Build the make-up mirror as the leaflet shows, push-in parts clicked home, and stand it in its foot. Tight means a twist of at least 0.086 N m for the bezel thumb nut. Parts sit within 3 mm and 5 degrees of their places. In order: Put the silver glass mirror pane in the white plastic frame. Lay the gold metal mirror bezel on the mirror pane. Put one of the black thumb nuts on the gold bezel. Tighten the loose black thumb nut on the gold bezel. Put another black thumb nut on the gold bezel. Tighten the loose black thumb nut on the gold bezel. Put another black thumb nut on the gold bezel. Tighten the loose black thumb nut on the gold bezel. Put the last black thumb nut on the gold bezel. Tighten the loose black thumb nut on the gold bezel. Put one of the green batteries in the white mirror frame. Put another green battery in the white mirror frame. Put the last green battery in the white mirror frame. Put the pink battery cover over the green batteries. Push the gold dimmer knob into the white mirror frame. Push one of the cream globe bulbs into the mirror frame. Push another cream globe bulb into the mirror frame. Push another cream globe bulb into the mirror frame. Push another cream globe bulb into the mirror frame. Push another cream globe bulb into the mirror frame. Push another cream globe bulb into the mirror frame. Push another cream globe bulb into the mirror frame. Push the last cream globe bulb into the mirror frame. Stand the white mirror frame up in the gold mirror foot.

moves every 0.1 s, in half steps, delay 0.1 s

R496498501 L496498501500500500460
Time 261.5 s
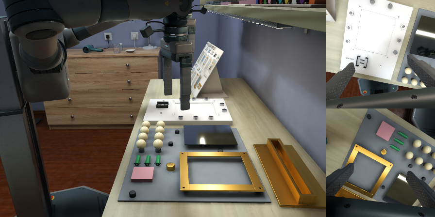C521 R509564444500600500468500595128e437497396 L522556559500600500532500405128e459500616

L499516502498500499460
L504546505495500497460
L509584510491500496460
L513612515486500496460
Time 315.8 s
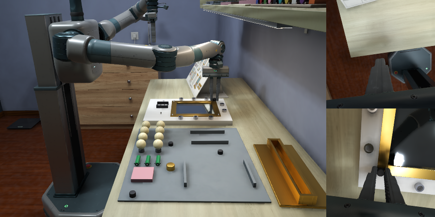C521 R563616592500600500402500520018e499548534 L483552692500600500496500400000e446511764

R496500498498650501500e501506512
R496500498501650502500
R496500498501650502500
R496500498500650500500
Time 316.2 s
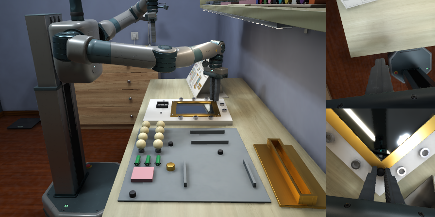C521 R563616591500600500450500587018e499549535 L483552692500600500496500400000e446511764

R496500498500650500500e500512510
R496500498500650500500
R496500498500650500500e499510508
R496500498500652500500
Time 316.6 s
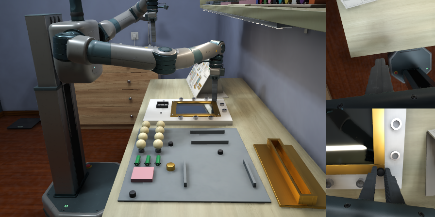C521 R563616591500600500532500595018e499551535 L483552692500600500496500400000e446511764

R496500498500652500500e499512508
R496500498500650500500
R496500498500650500500e499512508
R497500500502650499500
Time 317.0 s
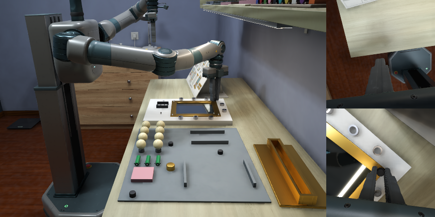C521 R563616591500600500593500538018e499553536 L483552692500600500496500400000e446511764

R497500500502644499500
R497500500500604500500
Re501502504
R496500498500522500500
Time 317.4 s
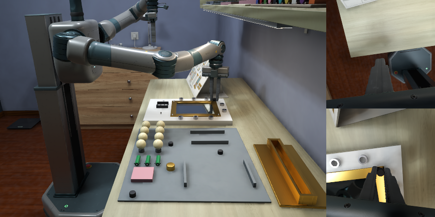C521 R563616591500600500592500461018e498555536 L483552692500600500496500400000e446511764

hold
hold
hold
hold
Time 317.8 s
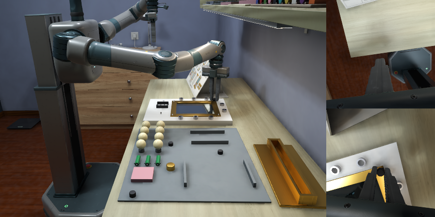C521 R563616591500600500588500452018e498555536 L483552692500600500496500400000e446511764

R497500500500452500510
R497498500500404500509e501488502
R497498500502366499500
R499496498502354499500
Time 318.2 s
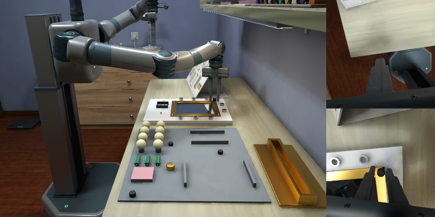C521 R563616592500600500598500480027e498555536 L483552692500600500496500400000e446511764

R498496497500352500500
R499496498500350500500e502486506
R499496498500350500500
R499498498500350500500
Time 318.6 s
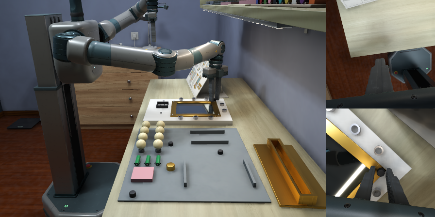C521 R563616591500600500580500560027e499553535 L483552692500600500496500400000e446511764

R497498500500352500500
R496498498500352500500e502488503
R496498498500350500500
R498498497500350500500
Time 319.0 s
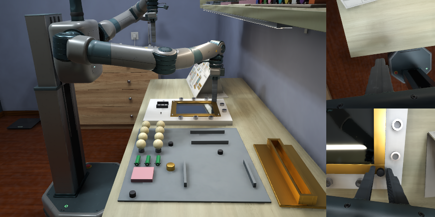C521 R563616591500600500509500600027e499551535 L483552692500600500496500400000e446511764

R499498498500350500500
R499498498500352500500e502488506
R497498500500350500500
R497496500500350500500
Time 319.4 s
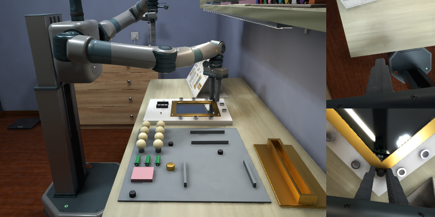C521 R563616591500600500431500573027e499549535 L483552692500600500496500400000e446511764

R496498498500350500500
R499496498500352500500
R499498498500352500500e500490503
R499498498500350500500
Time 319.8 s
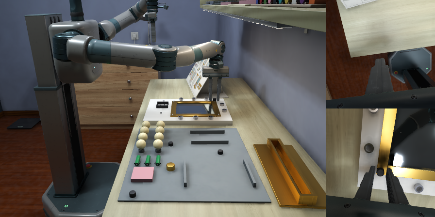C521 R563616591500600500400500497027e499548535 L483552692500600500496500400000e446511764

R498498497502350499500
R498496497502350499500
R498498497500352500500
R497498500500350500500e502494509
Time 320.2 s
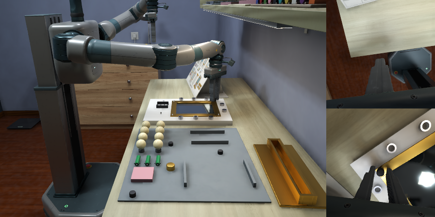C521 R563616591500600500436500423027e499547534 L483552692500600500496500400000e446512764

R497498500500350500500
R497498500500350500500
R496498498500352500500
R498498497500384500500
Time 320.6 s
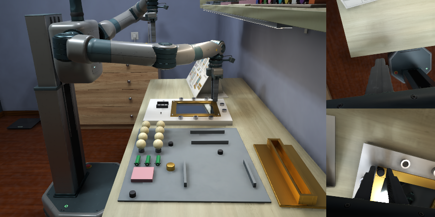C521 R563616591500600500516500401027e499546534 L483552692500600500496500400000e446511764

R499498498500430500484
hold
R497498500
Re502492506
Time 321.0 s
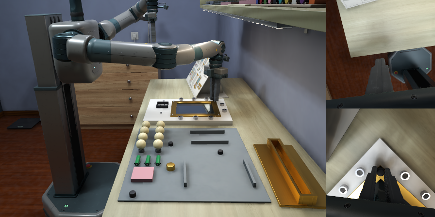C521 R563616591500600500554500416018e499546535 L483552692500600500496500400000e446511764

R497498500500502500500
R497498500500534500500
R497498500500580500504
R497498500502620499500
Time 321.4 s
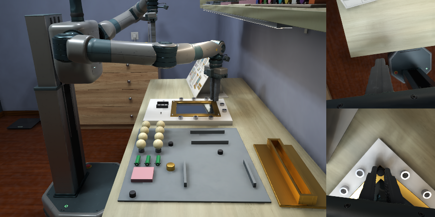C521 R563616591500600500546500411018e499545534 L483552692500600500496500400000e446512764

R497498500500640500500
R499498498500648500500e498508507
R499498498500650500500
R499498498500650500500
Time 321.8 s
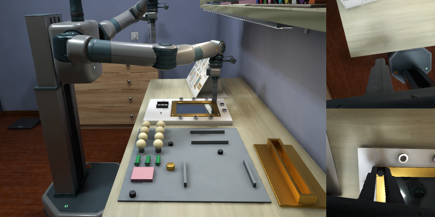C521 R563616591500600500471500404018e499546535 L483552692500600500496500400000e446511764

R498498497500650500500e501502504
R498498497500650500500
R496498498500650500500
R496498498500650500500
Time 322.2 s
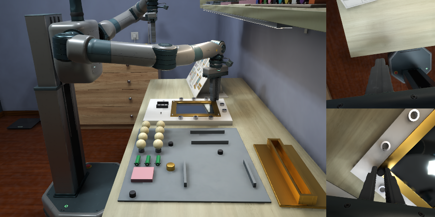C521 R563616591500600500409500458018e499547535 L483552692500600500496500400000e446511764

R496498498500650500500
R496498498500650500500e500508507
R496498498500650500500
R496498498500650500500
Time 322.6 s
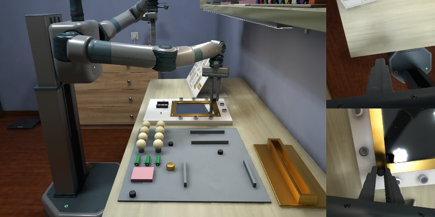C521 R563616591500600500409500541018e499548534 L483552692500600500496500400000e446511764

R496498498500650500500e502508509
R496498498500650500500
R496498498500650500500
R496498498500650500500e502508509
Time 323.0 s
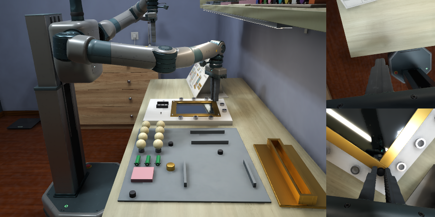C521 R563616591500600500470500596018e499549534 L483552692500600500496500400000e446511764

R496498498500650500500
R496498498500650500500
R496498498501650502500e503506510
R496496498501650502500
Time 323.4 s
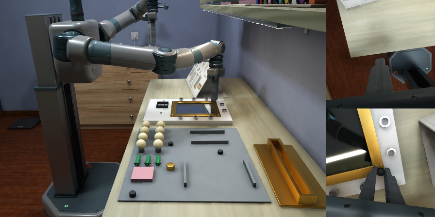C521 R563616591501600500552500585018e499551534 L483552692500600500496500400000e446511764

R496496498501650502500
R496496498500650500500
R497496500500650500500
R497496500500650500500e501512514
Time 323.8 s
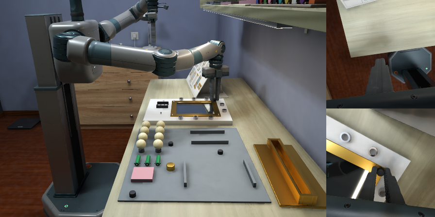C521 R563616591500600500598500517018e498553535 L483552692500600500496500400000e446511764

R497496500500628500500
R497496500500584500500
hold
hold
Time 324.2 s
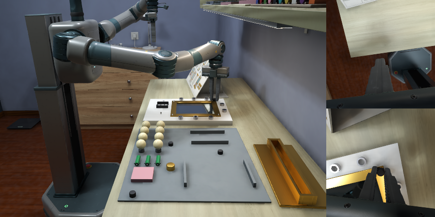C521 R563616591500600500589500454018e498554536 L483552692500600500496500400000e446511764

hold
hold
R497496500500454500510
R497496500500406500509e502488503
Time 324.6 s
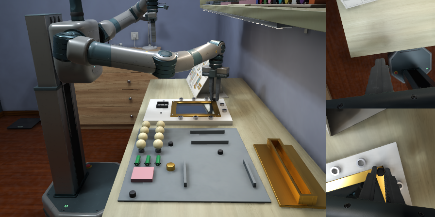C521 R563616591500600500587500451021e498555536 L483552692500600500496500400000e446511764

R498498497500368500500
R499500496500356500500
R498498497501352502500
R498498497501350502500e502484503
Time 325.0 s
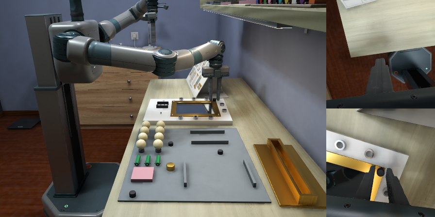C521 R563616592500600500598500519027e499553535 L483552692500600500496500400000e446511764

R496498498500350500500
R498498497500350500500
R497498500502350499500
R499498498500350500500
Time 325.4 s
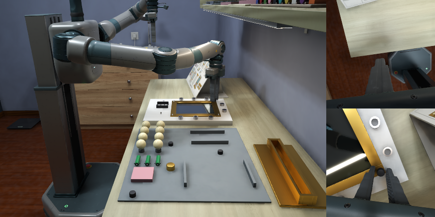C521 R563616591500600500550500586027e499551535 L483552692500600500496500400000e446511764

R499498498500350500500e502488506
R497498500500350500500
R497496500500350500500
R496498498500350500500
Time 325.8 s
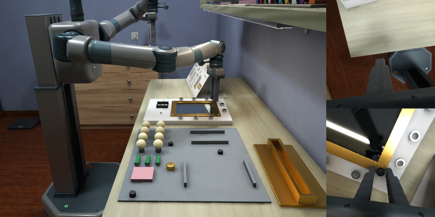C521 R563616591500600500468500595027e499549535 L483552692500600500496500400000e446511764

R498498497500350500500e501492504
R498498497500350500500
R499498498500350500500
R499498498500350500500
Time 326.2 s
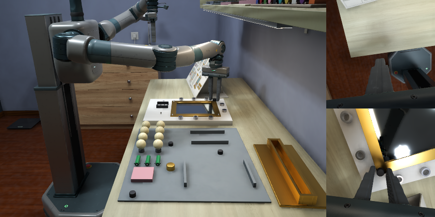C521 R563616591500600500408500539027e499548535 L483552692500600500496500400000e446511764

R497498500502350499500e502490503
R497498500502352499500
R498496497502352499500
R498496497500350500500
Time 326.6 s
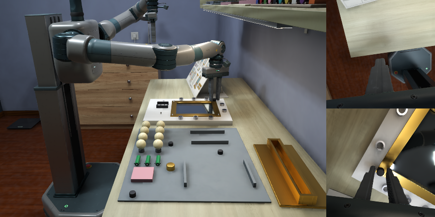C521 R563616592500600500410500457027e499547534 L483552692500600500496500400000e446511764

R498498497500350500500
R497498500500350500500e502496509
R497498500500350500500
R499498498502350499500
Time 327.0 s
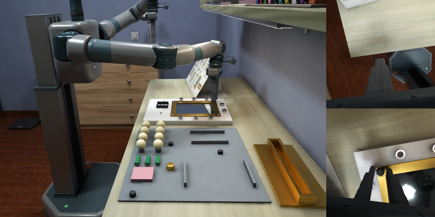C521 R563616591500600500473500404027e499546534 L483552692500600500496500400000e446511764

R498498497502352499500
R498500497500384500500e500494503
R497498500500430500484
R497498500
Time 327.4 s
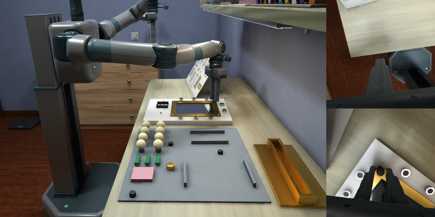C521 R563616591500600500547500412027e499546534 L483552692500600500496500400000e446511764

hold
hold
hold
R499496498500534500500
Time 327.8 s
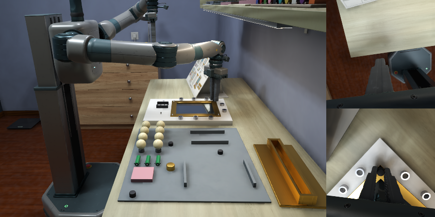C521 R563616591500600500553500415018e499545534 L483552692500600500496500400000e446511764

R499496498500580500500
R499496498500620500500
R499496498500640500500
R499496498500648500500e499506506
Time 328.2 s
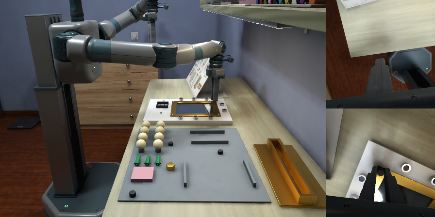C521 R563616591499600500512500401018e499545535 L483552692500600500496500400000e446511764

R499496498499650498500
R499496498499650498500
R499496498499650498500e499506506
R498496497500650500500
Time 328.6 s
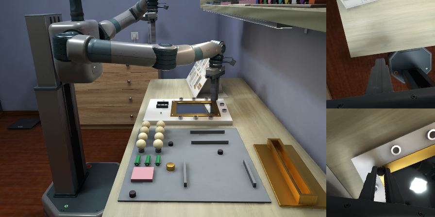C521 R563616592500600500434500425018e499547535 L483552692500600500496500400000e446511764

R498496497500650500500e501500504
R498496497500650500500
R498496497500650500500
R498496497500650500500
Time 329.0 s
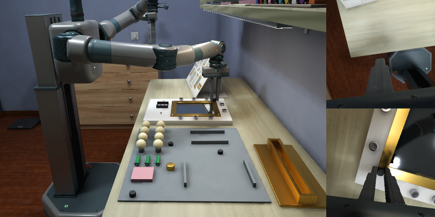C521 R563616592500600500400500500018e499547534 L483552693500600500496500400000e446511764

R498496497500650500500
R496496498500650500500e500506507
R496496498500650500500
R496496498500650500500
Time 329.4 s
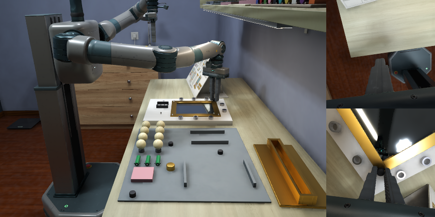C521 R563616592500600500434500575018e499549534 L483552692500600500496500400000e446511764

R496496498500650500500
R496496498500650500500e502504509
R496496498500650500500
R496496498500650500500
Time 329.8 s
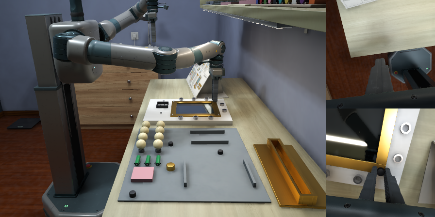C521 R563616591500600500513500599018e499550534 L483552692500600500496500400000e446511764

R496496498501650502500
R494496499501650502500
R494496499501650502500e501510512
R496496501500650500500
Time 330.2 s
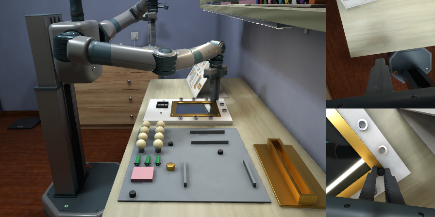C521 R563616591500600500583500556018e499552535 L483552692500600500496500400000e446511764

R496496501500650500500
R497494500500650500500e500508510
R497494500500628500500
R497494500500584500500
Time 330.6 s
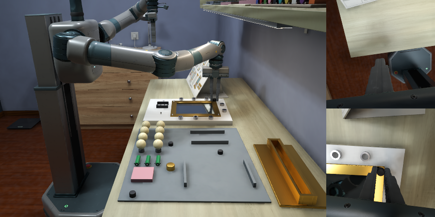C521 R563616591500600500597500475018e498554535 L483552692500600500496500400000e446511764

hold
hold
hold
hold
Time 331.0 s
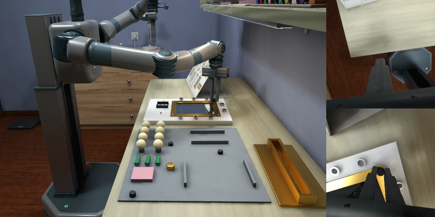C521 R563616591500600499587500450018e498554536 L483552692500600500496500400000e446511764

R497494500502454499510
R497494500502406499509
R497496500500368500500
R498500497500354500500e504488505
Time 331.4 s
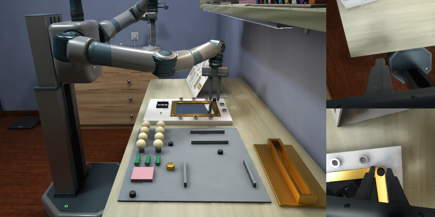C521 R563616592500600500598500478027e498554535 L483552693500600500496500400000e446511764

R498500497500352500500
R498498497500350500500
R498498497500350500500e504486505
R497498500500350500500
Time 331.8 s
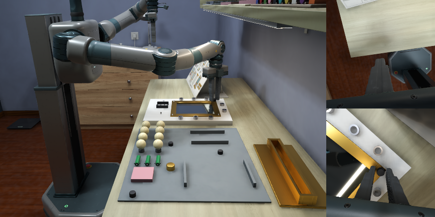C521 R563616591500600500582500558027e499552535 L483552692500600500496500400000e446511764

R497498500500350500500
R496498498500350500500
R498498497500350500500e502492506
R499498498500350500500
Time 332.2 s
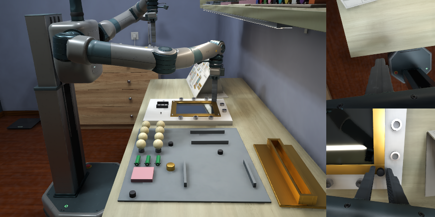C521 R563616591500600500510500599027e499550535 L483552692500600500496500400000e446511764

R499498498500350500500
R497498500500350500500e503488508
R499498498500350500500
R499496498500350500500
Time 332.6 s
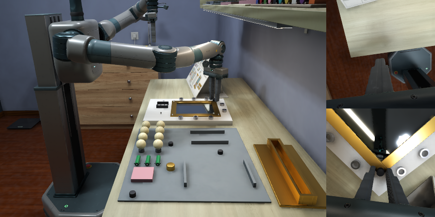C521 R563616592500600500432500574027e499549535 L483552692500600500496500400000e446511764

R498498497500350500500
R496498498502350499500e502492503
R496498498502350499500
R498498497502350499500
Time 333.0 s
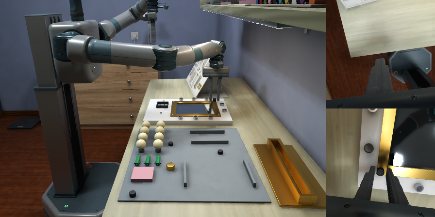C521 R563616591499600500400499498027e499548535 L483552692500600500496500400000e446511764

R499498498500350500500
R499498498500350500500
R497498500500350500500e500494507
R497498500502350499500
